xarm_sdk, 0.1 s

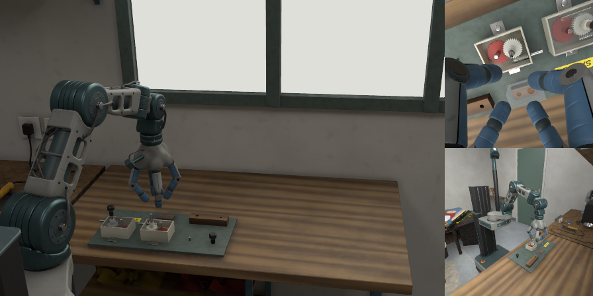R 652 -47 117, 0 0 -100, 91 41 1, 50, tips 0 -41 157, 29 0 156, 0 28 157, -28 0 156. Camera -746 -505 853, 91 17 -38, 17 -98 -3
arm.set_servo_cartesian([651.6, -46.7, 116.7, 179.7, -0.1, 114.3])
arm.set_gripper_position(264)
arm.move_thumb(0.0, -40.8, 157.3)
arm.move_index(28.6, 0.0, 156.4)
arm.move_middle(0.0, 28.1, 156.5)
arm.move_ring(-28.3, 0.0, 156.3)

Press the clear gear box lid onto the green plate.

arm.set_servo_cartesian([680.6, -50.3, 112.6, 179.7, -0.1, 107.3])
arm.set_gripper_position(282)
arm.move_index(33.6, 0.0, 157.4)
arm.move_middle(0.0, 32.1, 156.5)
arm.move_ring(-33.3, 0.0, 157.3)
